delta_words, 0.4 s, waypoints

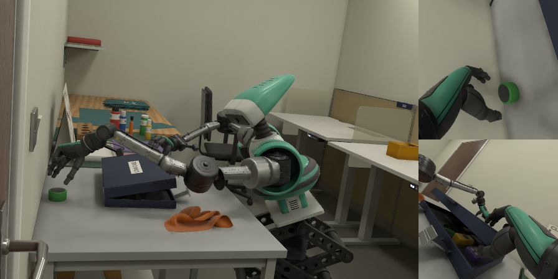R -168 452 1835, -35 57 -74, -26 -82 -51, 55, tips 15 12 124, 23 82 125, 7 82 125, -10 40 66, -21 39 59. L -436 466 1471, -40 82 -40, 71 0 -71, 80, tips 15 1 125, 24 -94 126, 7 -95 125, -10 -40 66, -21 -39 60. Base. Camera 541, 2 19 98, 99 -12 0

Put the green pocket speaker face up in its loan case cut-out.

R right 0 tipaway 0 close 1t501501500i500500500m500500500r500500500l500500500 L left 4 down 36 near 4 close 8t500492501i499503500m500505500r500500499l500500500 B500500500
